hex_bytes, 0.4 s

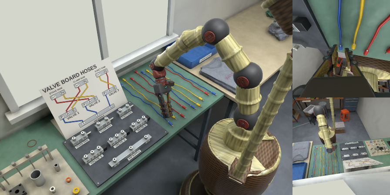R 117 1000 916, 22 76 -62, 75 27 60, 22. Base. Camera 1049, 0 69 72, 100 1 0

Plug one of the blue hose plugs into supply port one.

8017FE849800800800D55800800800
